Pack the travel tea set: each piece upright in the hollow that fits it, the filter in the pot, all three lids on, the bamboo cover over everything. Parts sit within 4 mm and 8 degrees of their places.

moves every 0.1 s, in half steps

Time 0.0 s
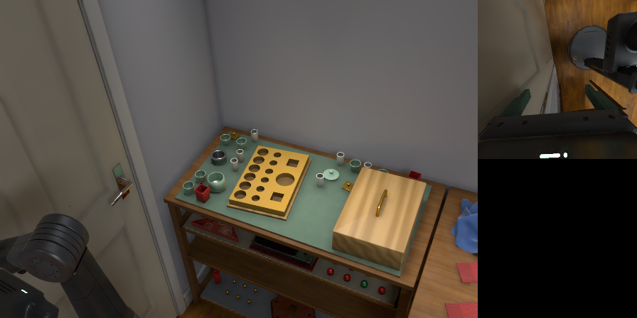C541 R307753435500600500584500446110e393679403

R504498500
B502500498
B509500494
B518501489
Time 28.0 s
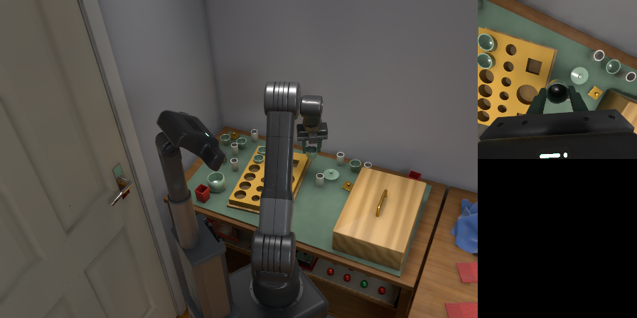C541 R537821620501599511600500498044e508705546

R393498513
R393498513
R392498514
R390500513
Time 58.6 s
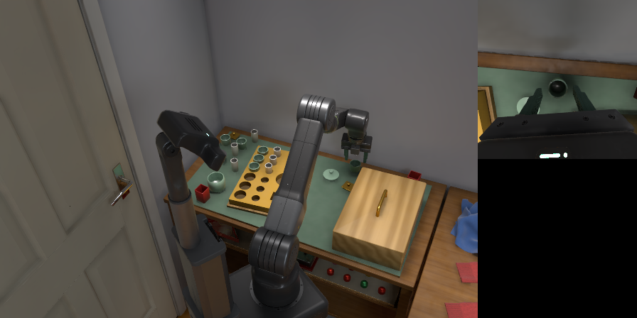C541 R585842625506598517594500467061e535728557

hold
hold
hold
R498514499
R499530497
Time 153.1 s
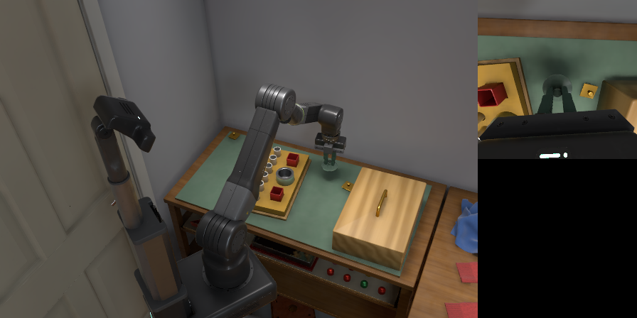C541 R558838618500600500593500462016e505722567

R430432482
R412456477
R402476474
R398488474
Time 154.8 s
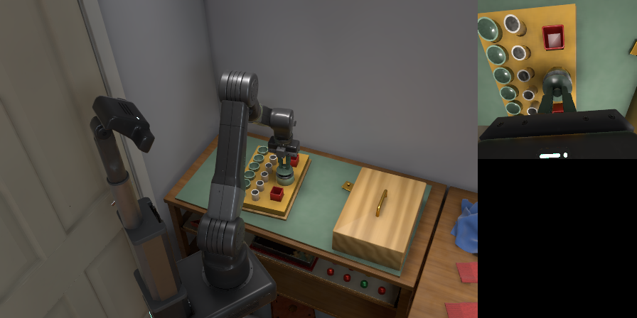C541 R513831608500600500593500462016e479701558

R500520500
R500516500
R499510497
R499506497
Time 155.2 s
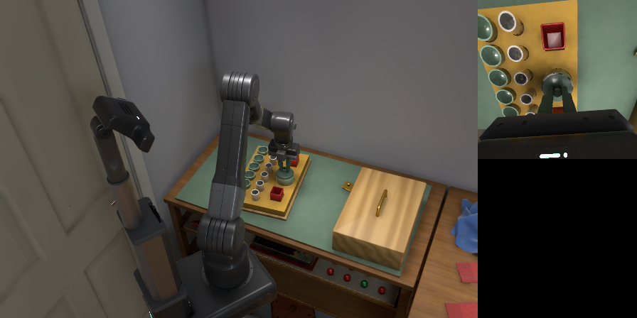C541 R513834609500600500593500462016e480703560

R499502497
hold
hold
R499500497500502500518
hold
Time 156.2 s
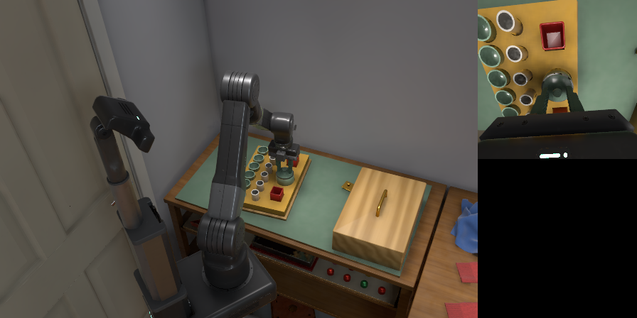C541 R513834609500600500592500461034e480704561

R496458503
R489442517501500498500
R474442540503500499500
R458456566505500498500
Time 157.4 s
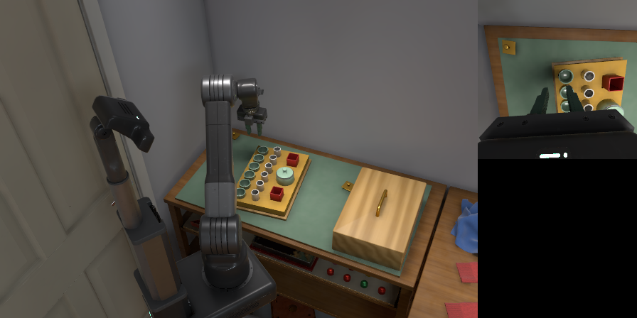C541 R485821655504600508592499462034e463712573

R444498590507500499500
R442498589507500499500
R442498589506500497500
R442502589506500497500
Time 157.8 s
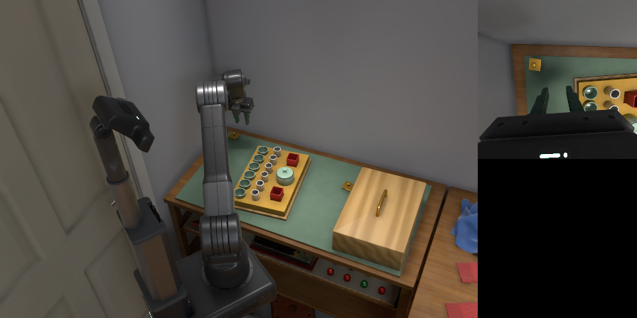C541 R474821673506599512592499462034e456724583

R445512589507500499500
R451532578507500499500
R462560561505500498500
R474578540
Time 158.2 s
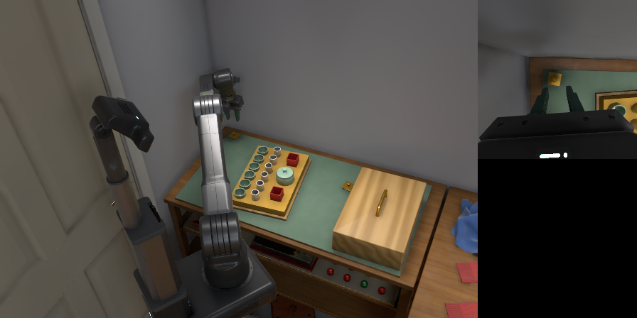C541 R464829691507599515592500462034e450743593

R488582518
R495568504
R500544500
R501524498
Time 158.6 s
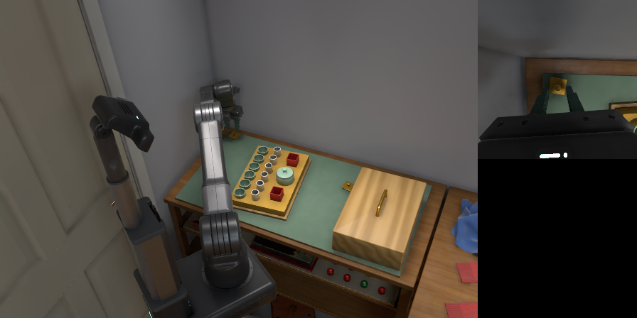C541 R462844694507598516592500462034e449754597

R499512497
R499506497
hold
hold
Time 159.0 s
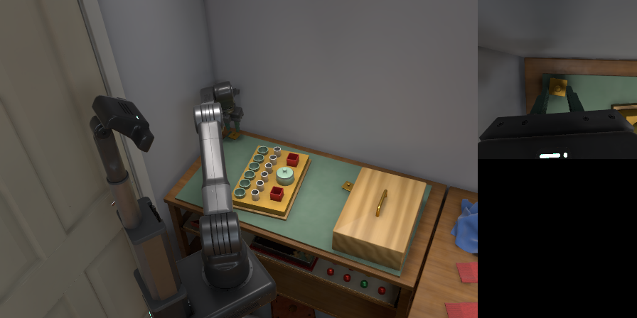C541 R462845694507598516592500462034e449756597

R500498496
hold
hold
R501514498
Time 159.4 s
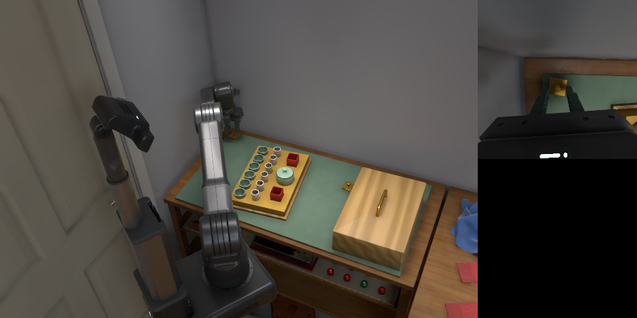C541 R462845693507598516592500462034e449755597

R501530498
R499530497
R499516497
R499506497
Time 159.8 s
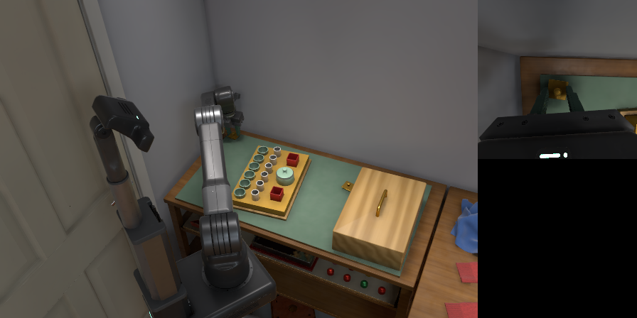C541 R462851693507598516592500462034e449759598

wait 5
R499496497
hold
hold
hold
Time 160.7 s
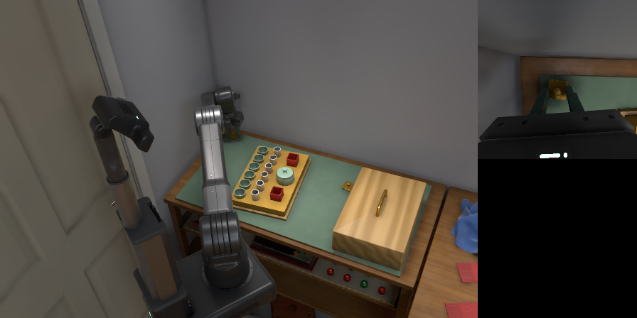C541 R462851693507598516592500462034e449759598

R499498497502500501474
hold
hold
hold
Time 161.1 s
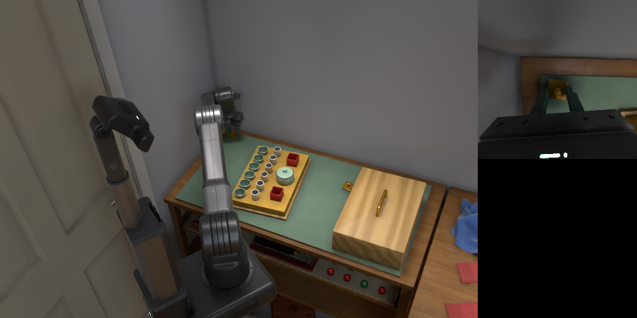C541 R462851693506598517592500462034e449758598

hold
hold
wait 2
R502482496
R502456496
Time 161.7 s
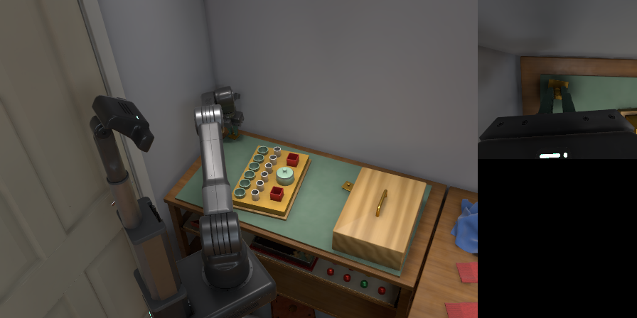C541 R462850693506598517592500462014e449757598

R507428490
R519412478500498500500
R535414460498496499500
R554434443498494499500
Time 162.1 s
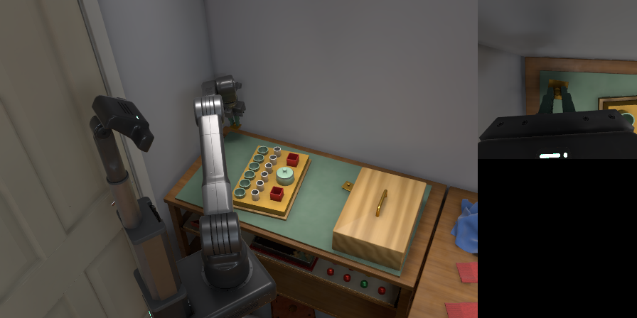C541 R466834689506598517593500463014e452743593

R567456432500492500500
R574474426500492500500
R576486423498492499500
R576496423498492499500
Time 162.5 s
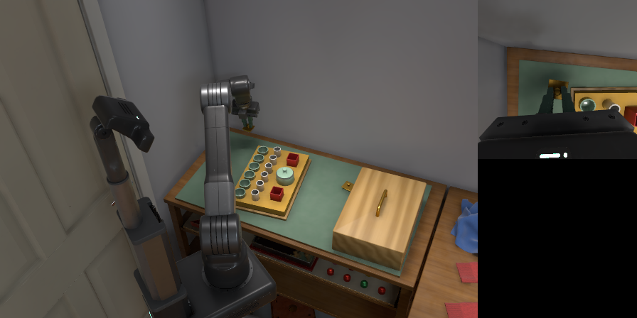C541 R480828676505598517595500468014e460726584

R576498423500492500500
R576498423500492500500
R574498422498492499500
R574498422498494499500
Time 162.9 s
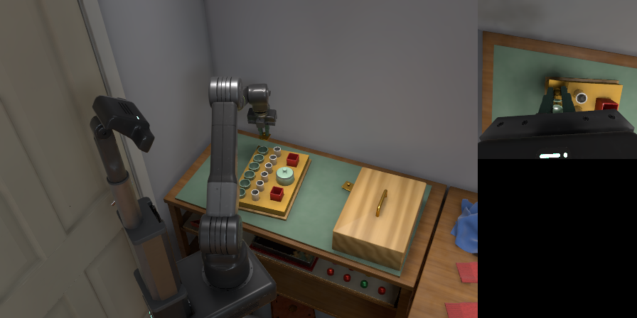C541 R496828659504598517597500474014e469716576

R576498423500492500500
R576498423500492500500
R571500427498492499500
R564500432498494499500
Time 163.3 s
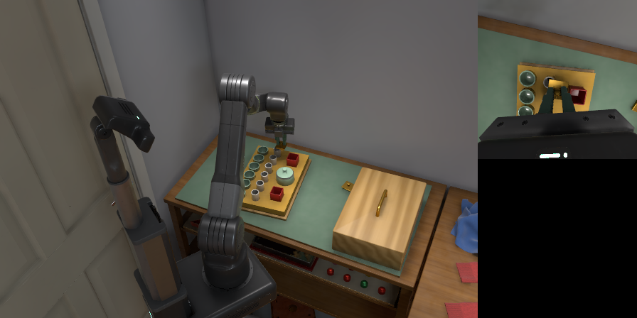C541 R514828641503598517598500481014e478710568

R549502447500496500500
R532502465500496500500
R517502482
R508502489
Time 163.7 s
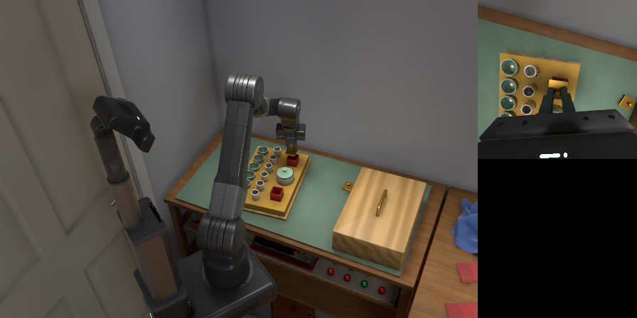C541 R522829633503598517599500484014e483708565

hold
hold
R499498497
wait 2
R499510497
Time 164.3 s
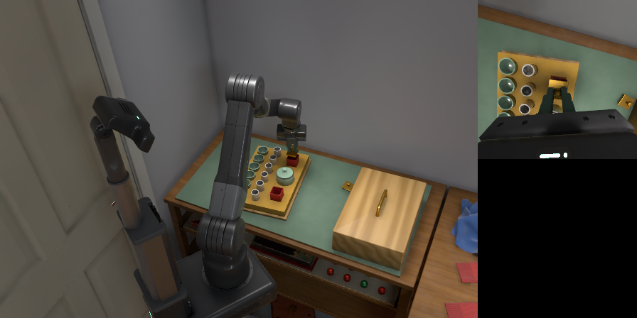C541 R523829632503598517599500484014e483708565

R499520497
R499522497501500498500
R501516498
R499510497
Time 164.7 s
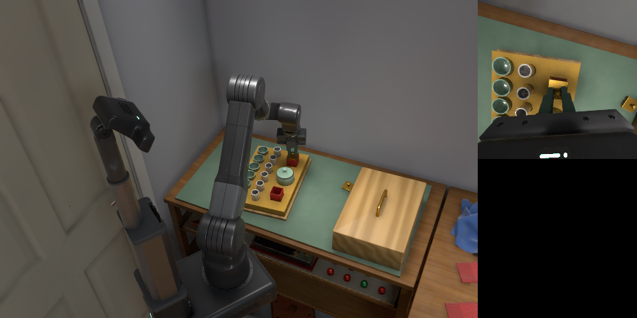C541 R523834632503598517599499484014e484710567

R499506497
hold
hold
hold
R501498498502500501520
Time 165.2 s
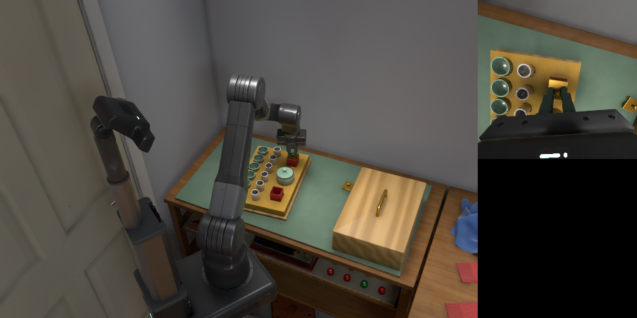C541 R523835632503598517599500484014e484711567

hold
R499498497
hold
hold
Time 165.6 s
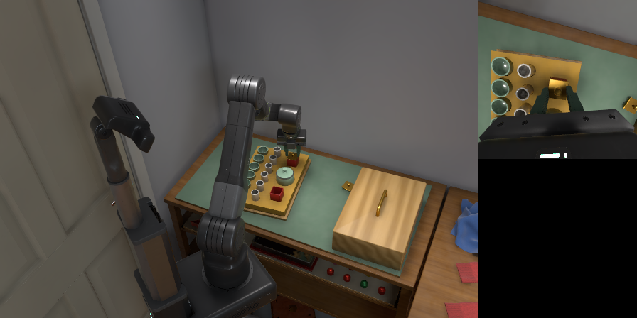C541 R523835632503598518599500483034e484711567

hold
R502484496
R503460495500498500500
R516450488498490499500
R533456477496478498500
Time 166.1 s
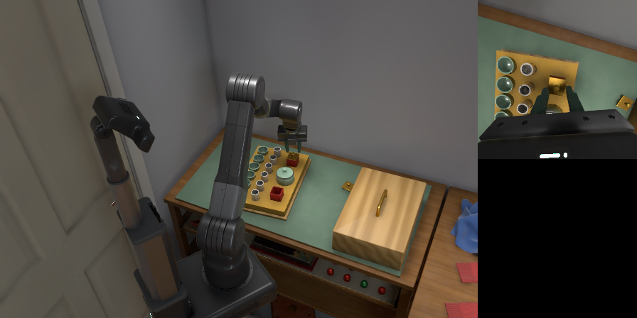C541 R524828631503598518599500487034e484708564

R549472468495468497500
R557486462495464497500
R558496463494462499500
R558500463495462497500
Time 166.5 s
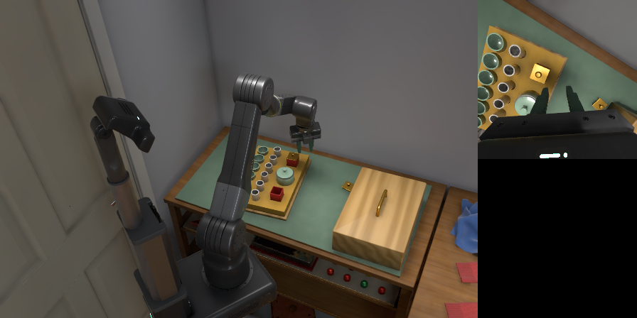C541 R536825624500599514599498513034e491707560

R557500462493464496500
R557498462493464496500
R557498462495462497500
R559498462495462497500
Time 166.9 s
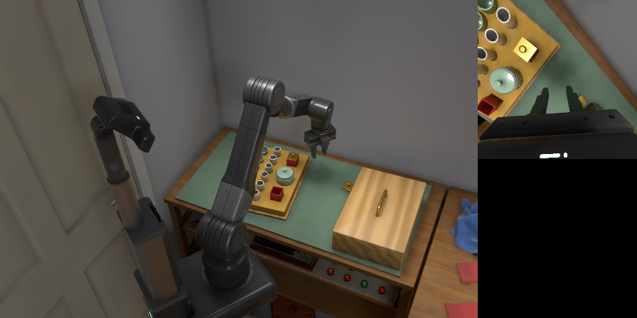C541 R548825616499600509592497540034e498709558

R558498461495462497500
R558498463495462497500
R558498463495464497500
R558500463493464496500
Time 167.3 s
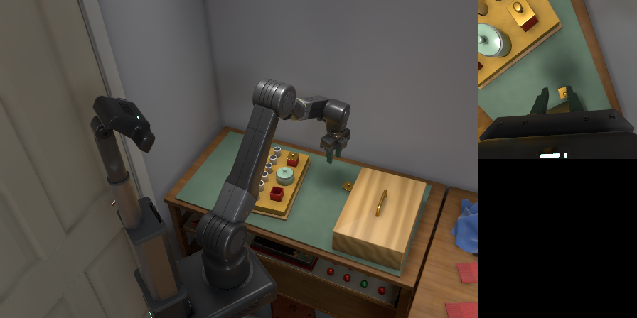C541 R561825608498600505576498564034e505711557

R557516462493464496500
R553538465495466497500
R542562473496472498500
R525578484499484497500
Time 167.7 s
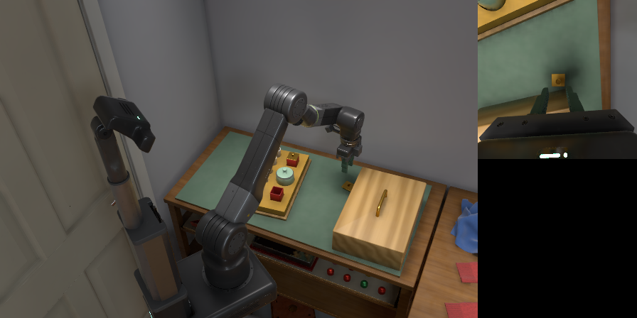C541 R573833601499600500558500581034e513718557

R511572492499492497500
R503548495
R499526497
R498514499
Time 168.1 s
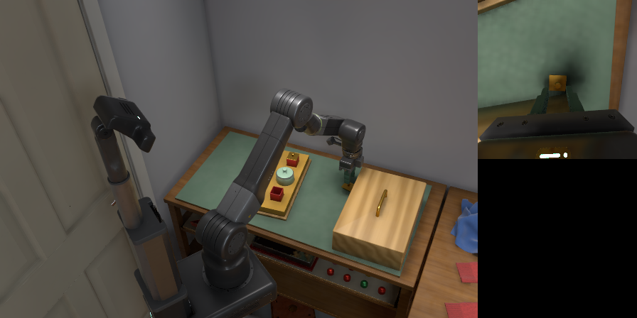C541 R574845600500600500555500584034e517724560

R498508499
hold
hold
hold
R501514498
